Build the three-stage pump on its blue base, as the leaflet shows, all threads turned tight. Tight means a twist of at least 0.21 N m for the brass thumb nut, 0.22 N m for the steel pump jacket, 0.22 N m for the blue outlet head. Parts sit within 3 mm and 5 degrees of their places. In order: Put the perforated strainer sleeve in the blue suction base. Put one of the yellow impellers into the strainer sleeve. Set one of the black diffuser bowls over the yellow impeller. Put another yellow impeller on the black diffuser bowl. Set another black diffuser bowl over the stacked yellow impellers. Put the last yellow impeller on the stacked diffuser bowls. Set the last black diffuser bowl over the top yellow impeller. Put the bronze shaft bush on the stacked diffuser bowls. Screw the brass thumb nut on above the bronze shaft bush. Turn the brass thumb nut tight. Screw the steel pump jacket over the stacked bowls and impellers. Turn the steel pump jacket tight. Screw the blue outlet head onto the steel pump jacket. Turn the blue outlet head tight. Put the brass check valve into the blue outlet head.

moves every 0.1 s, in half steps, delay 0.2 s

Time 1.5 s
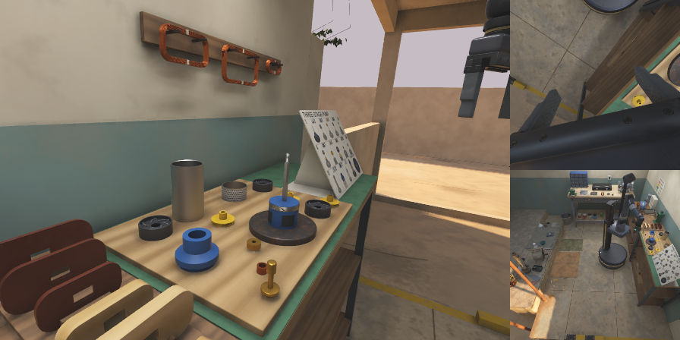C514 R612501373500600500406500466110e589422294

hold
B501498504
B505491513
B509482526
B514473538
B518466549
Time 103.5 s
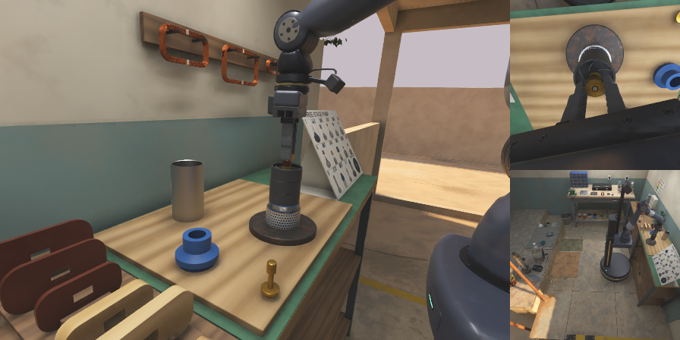C514 R523526386500600500447500415026e585424347

R501500502500608500500
R501500502500608500500
R501500502500606500500
R501500502500606500500
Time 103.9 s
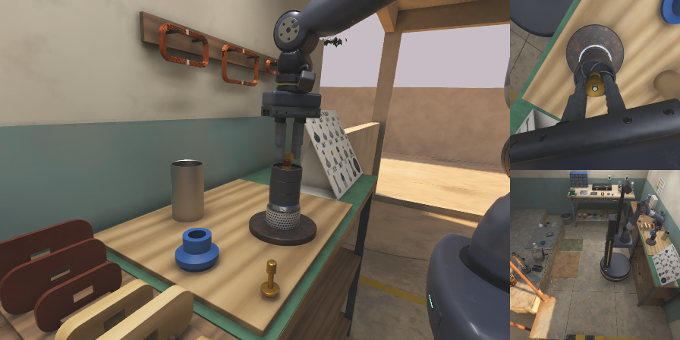C514 R523526386500600500405500470026e585424347

R501500502500606500500
R501500502500606500500
R501500502500606500500
R503500501500608500500
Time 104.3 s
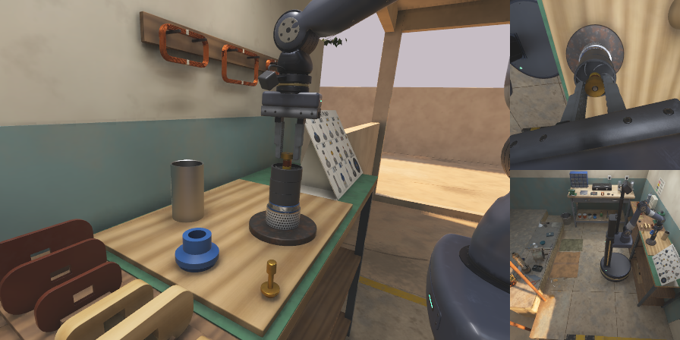C514 R523526386500600500417500556026e585424347

R503500501500608500500
R503500501499608498500
R503500501499606498500
R503500501500582500500
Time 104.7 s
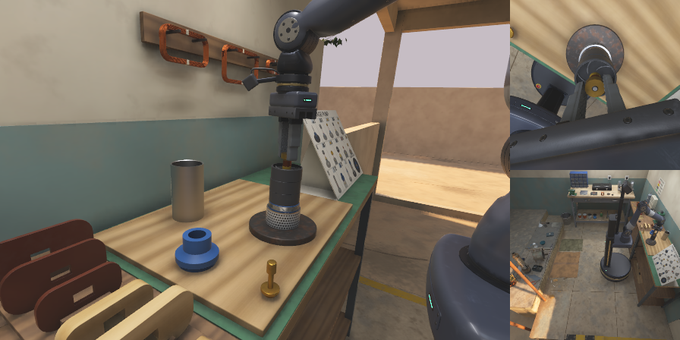C514 R523526386500600500474500596026e585424347

R503500501500540500500
hold
hold
R503500501500500500510
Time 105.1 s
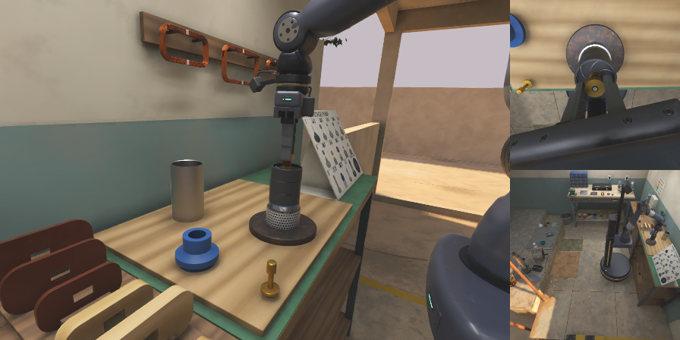C514 R523526386500600500531500595026e585424347

hold
hold
hold
R500498500500492500500
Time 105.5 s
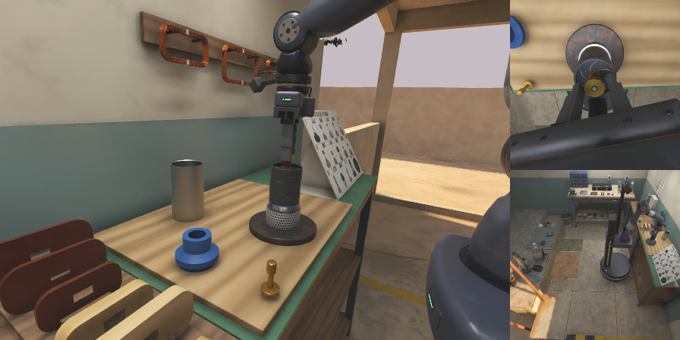C514 R523526386500600500531500595036e585424347

R500498500500456500500
R500500500500418500500
R502500499500400500500
R502500499500396500500
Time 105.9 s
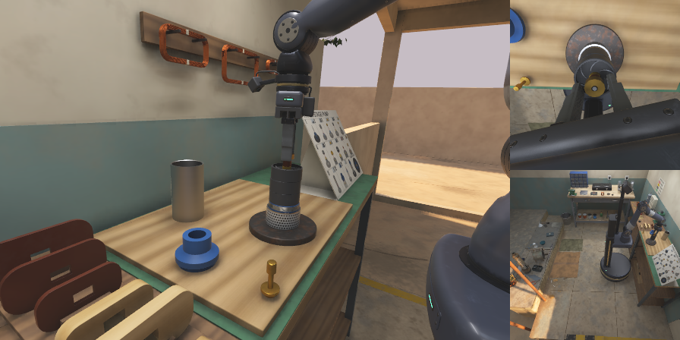C514 R523526386500600500509500600036e584424347

R503498501500394500500
R501498502498396501500
R501498502498396501500
R500500500500396500500
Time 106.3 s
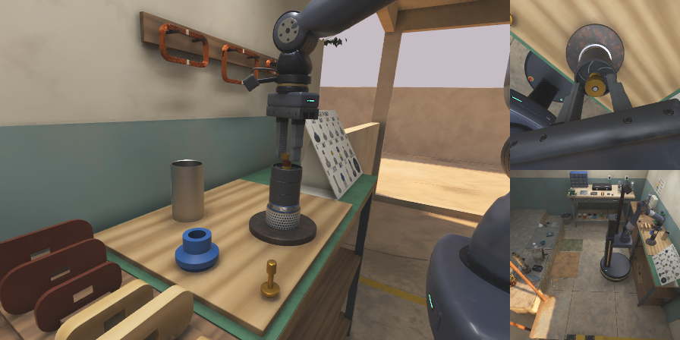C514 R523526386500600500444500583036e585424347

R502500499500396500500
R502500499500396500500
R503500501500396500500
R503500501500396500500
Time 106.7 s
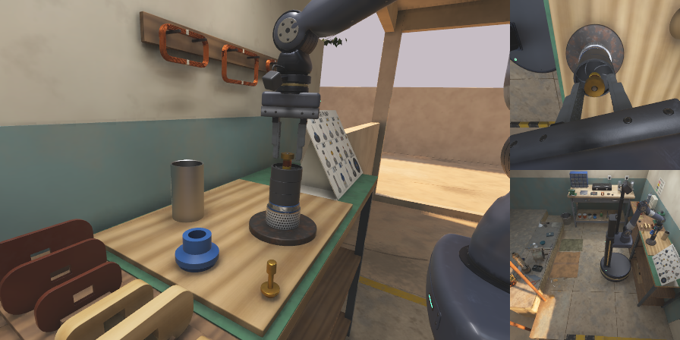C514 R523526386500600500400500509036e585424347

R501498502500394500500
R500498500500394500500
R502500499500396500500
R502500499498396501500
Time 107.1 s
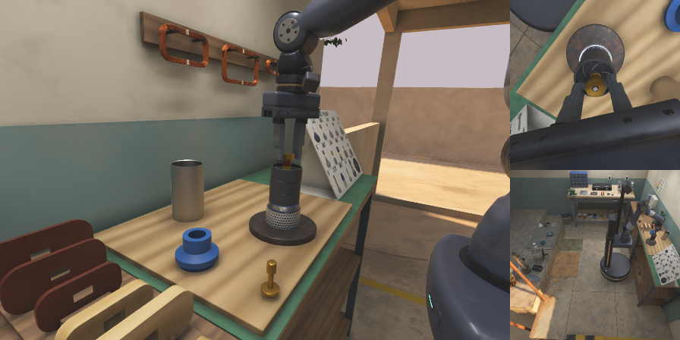C514 R523526386500600500417500444036e585424347

R501498502498396501500
R501498502500398500500
R502500499502396499500
R502500499500396500500
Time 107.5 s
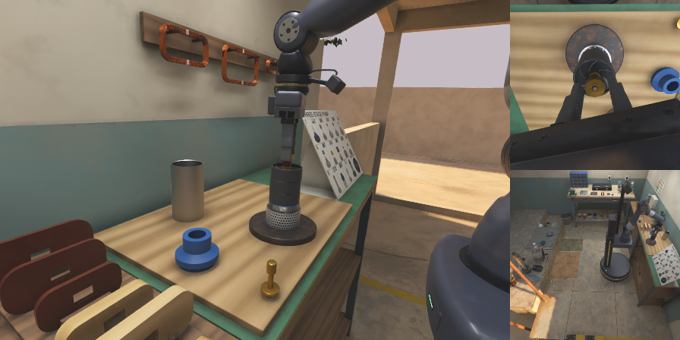C514 R523526386499600500481500402036e585424347

R502500499500396500500
R501500502500396500500
R500498500500394500500
R501498502500404500500
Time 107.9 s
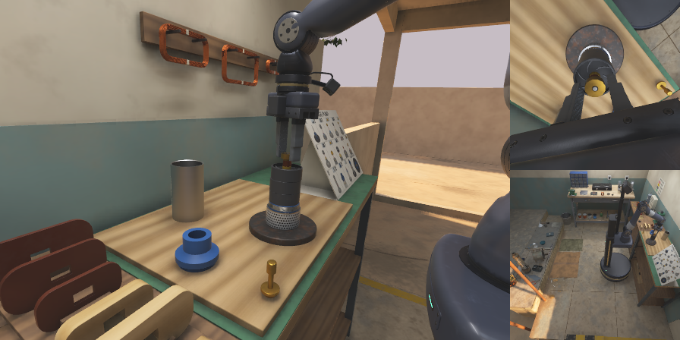C514 R523526386500600500556500417036e585424347

R503498501500440500500
R502500499500480500500
hold
R500500500500500500481
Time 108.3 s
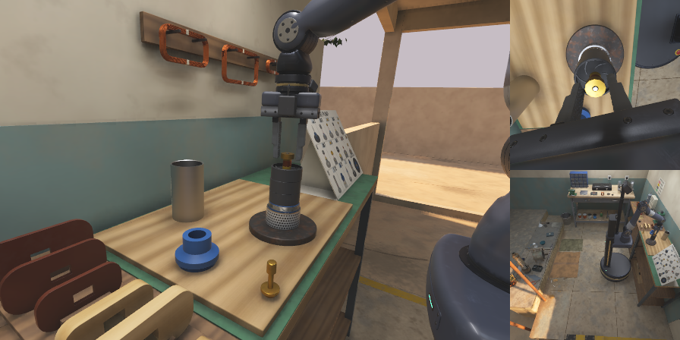C514 R523526386500600500595500468036e584424347

hold
hold
hold
R501498502500508500500
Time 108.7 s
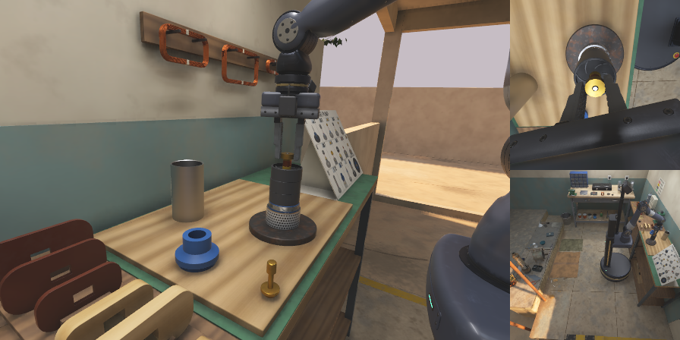C514 R523526386500600500595500469027e584424347

R501498502500544500500
R501498502500582500500
R501498502500600500500
R501498502500604500500
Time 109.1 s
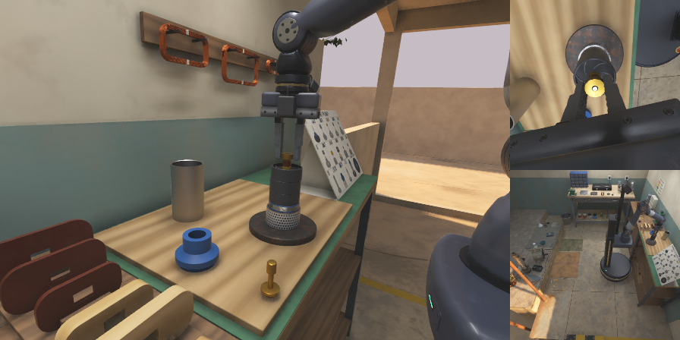C514 R523526386500600500590500456026e584424347

R503500501500604500500
R503500501500604500500
R503500501502604499500
R503500501502604499500
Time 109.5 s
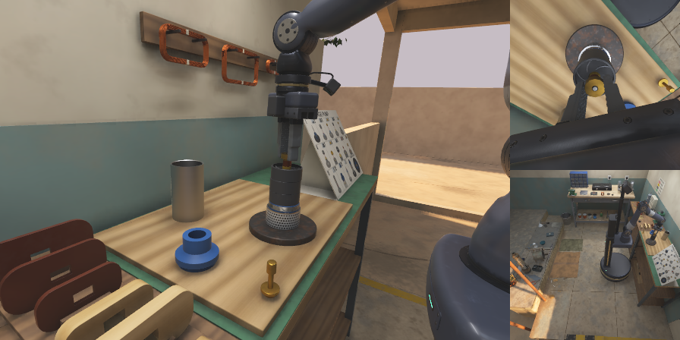C514 R523526386500600499525499403026e584424347

R503500501502602499500
R503500501502604499500
R503500501502604499500
R503500501500604500500
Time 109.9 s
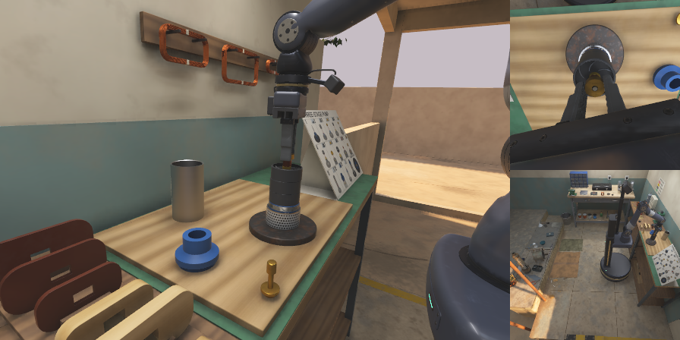C514 R523526386500600500450500414026e584424347

R503500501500606500500
R503500501502604499500
R503500501502604499500
R502500499500606500500
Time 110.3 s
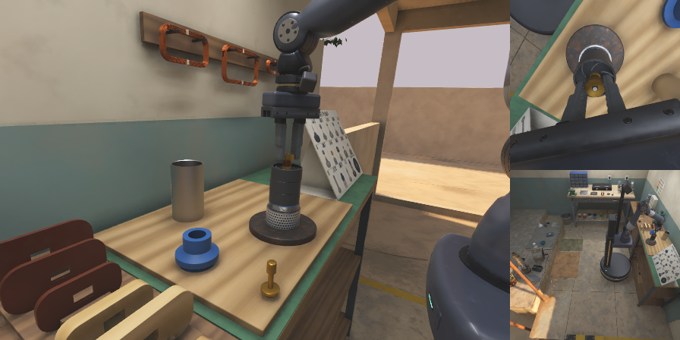C514 R523526386500600500403500474026e585424347

R500500500500606500500
R500500500500604500500
R501500502500604500500
R501500502500604500500
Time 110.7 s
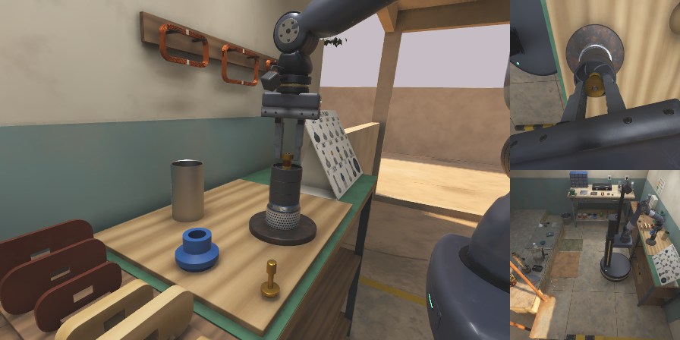C514 R523526386500600500414500550026e585424347

R501500502500594500500
R501500502500584500500
R500500500500570500500
R500500500500558500500
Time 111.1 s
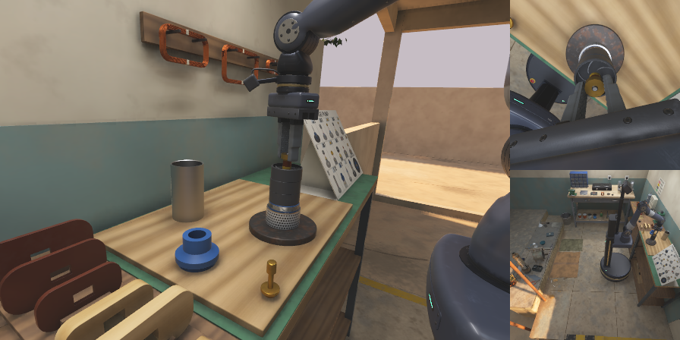C514 R523526386500600500469500595026e585424347

R501500502500534500500
R503500501
hold
hold
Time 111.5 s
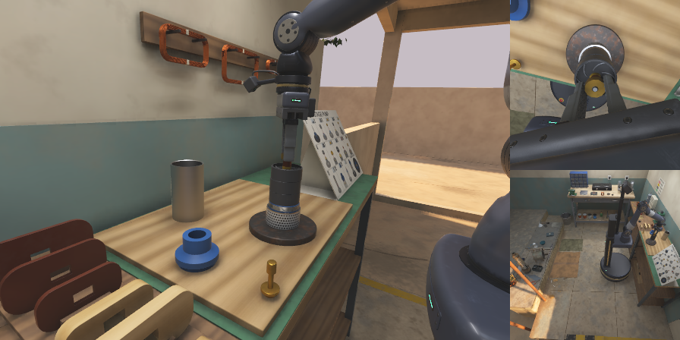C514 R523526386500600500501500600027e584424347

R503500501500502500511
hold
hold
R500498500
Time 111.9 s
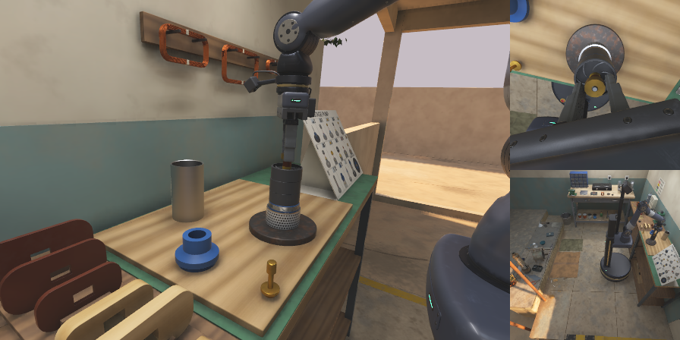C514 R523526386500600500503500600038e584424347

R500486500500500500540
R498466501500498500540
R480452505501492502540
R449452511500482504536
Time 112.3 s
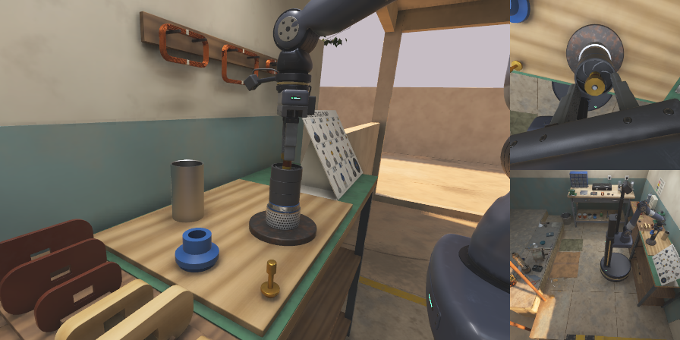C514 R523523386500600500502500600055e586424346

R422468517499472505500
R405488520499466505500
R399506522498464508500
R396516521499464510500
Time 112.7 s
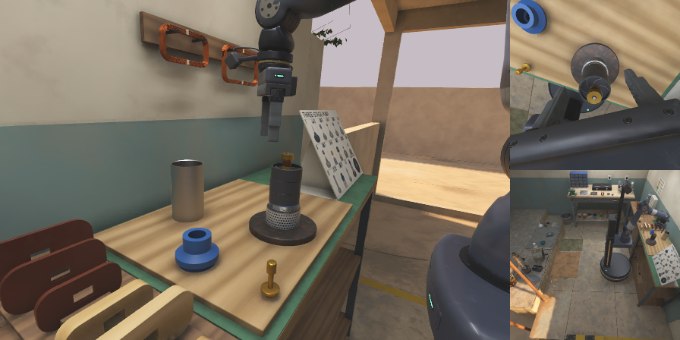C514 R510516389497600499487500599087e581425348

R399524522498464508500
R401530521496464509500
R404534519496466509500
R413534518498468508500
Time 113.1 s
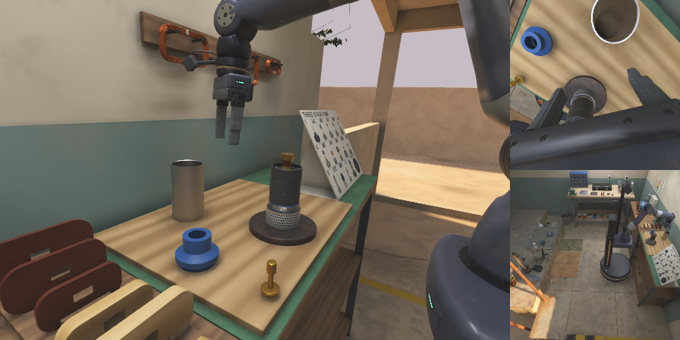C514 R485521394491600495457500590091e561437358

R430534515497474506500
R453528511498484504500
R477518504499492503500
R493506500499496503500
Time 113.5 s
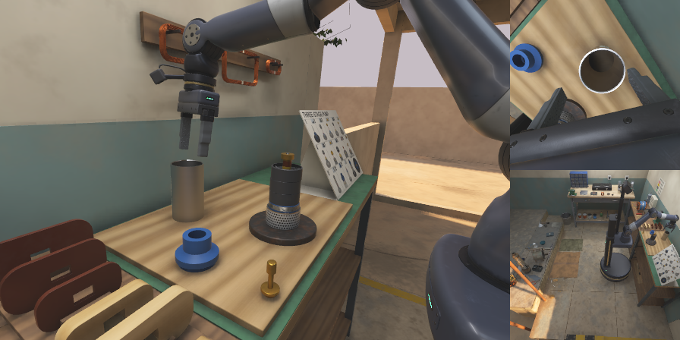C514 R469529398489599491440501580091e548449364

hold
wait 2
R503498501
R503496501
hold
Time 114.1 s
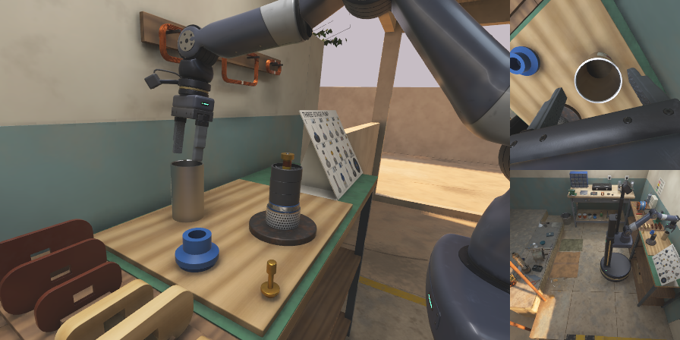C514 R468530398488599491439500579091e547450364

hold
hold
R501518502
R501536502
R501548502
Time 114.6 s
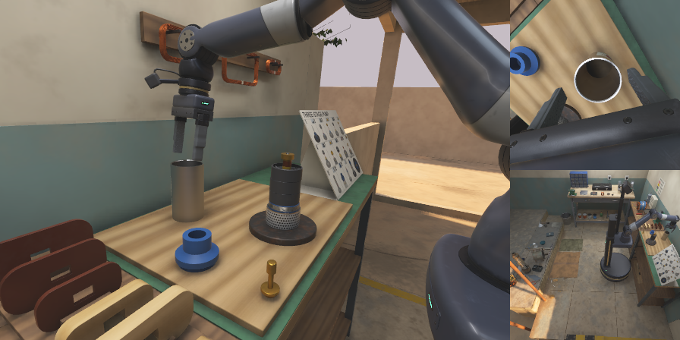C514 R468529398488599491439500579091e547450364

R499548503
R500544500
R502536499500500500494
R502524499
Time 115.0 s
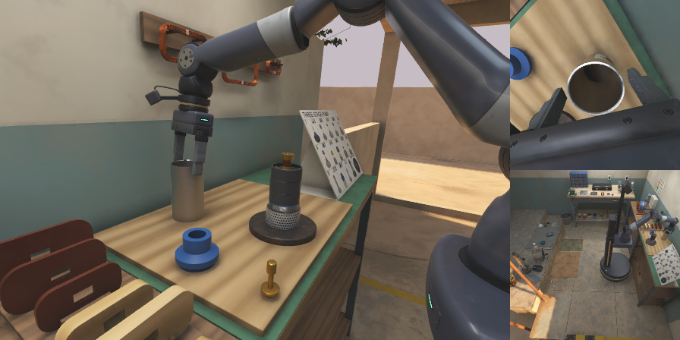C514 R467539398488599491439500579091e545453366

R503510501
R503502501
hold
hold
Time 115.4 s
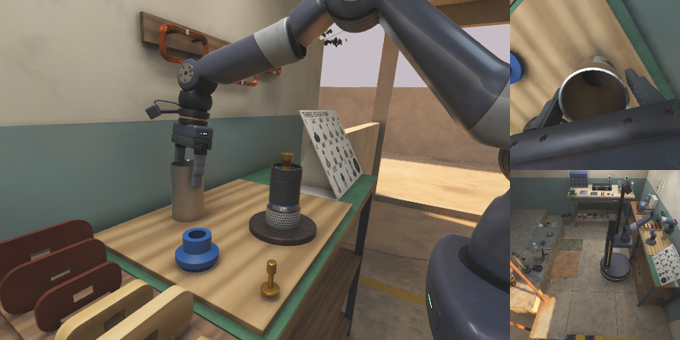C514 R467545398489599491439500579085e543455366

R502498499500500500482
hold
hold
hold
hold
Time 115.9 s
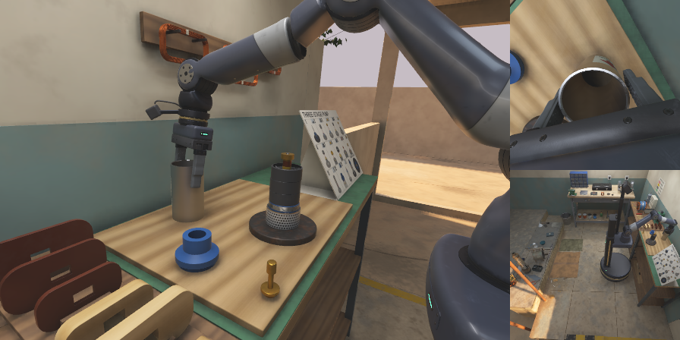C514 R467545398489599491439500579076e543455366

hold
R504486500500500500490
R506466499500500500490
R515438498501500502490
R532414495
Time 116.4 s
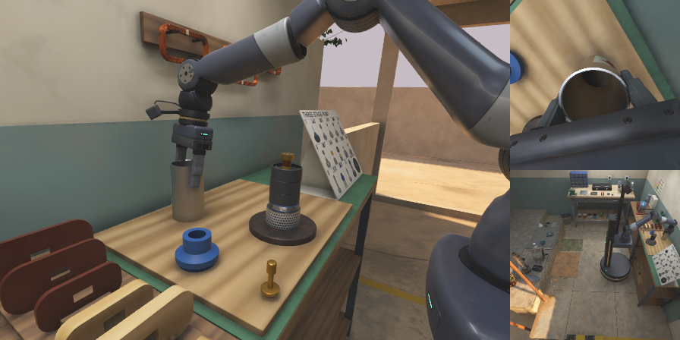C514 R467544398489599491439500579073e544453366

R550408490
R559410486
R564418486
R570422485
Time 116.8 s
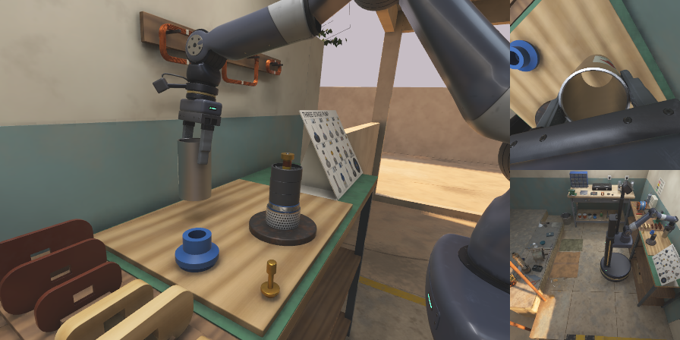C514 R475527396488599491439500579073e555442361

R574424485
R576428484
R579432484
R582436482
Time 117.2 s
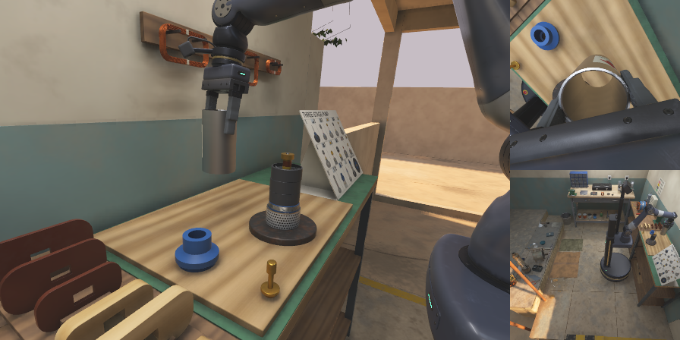C514 R488513393488599491439499579073e566433357

R587442482
R588450481
R586464480
R578486483
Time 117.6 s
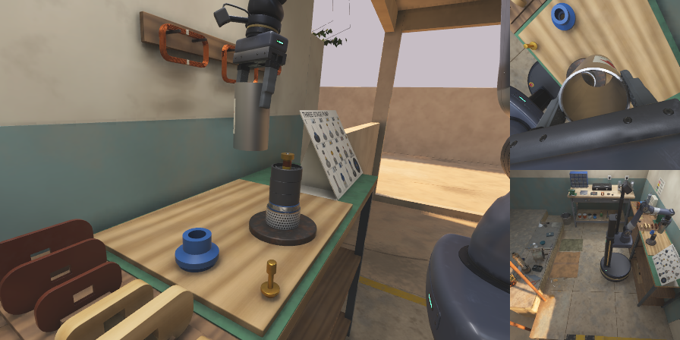C514 R505500390488599491439499579073e582425349

R556514488
R532538495
R513546499
R504538500
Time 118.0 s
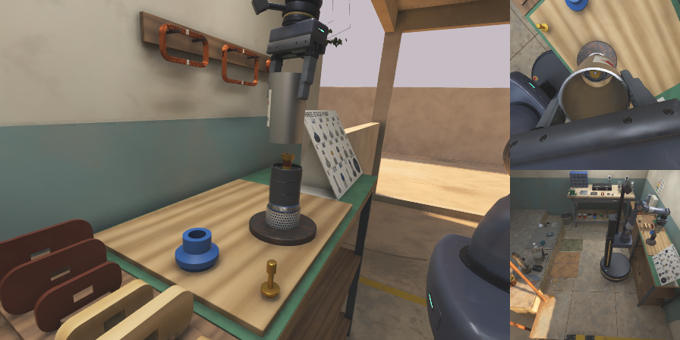C514 R522498386488599491439499579073e595421341

R500522500
R500506500
hold
R503496501
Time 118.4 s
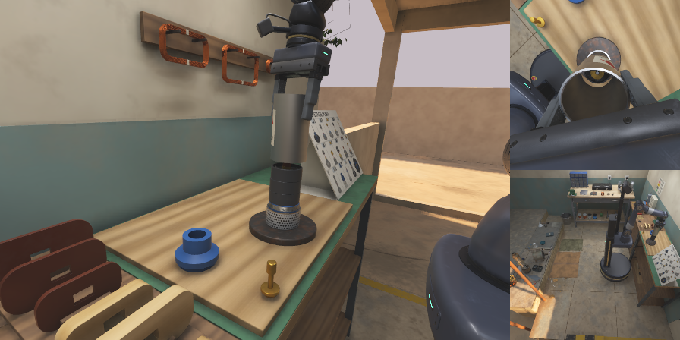C514 R522506385488599491439500579073e594422342

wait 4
R500498500
hold
R502496499
hold
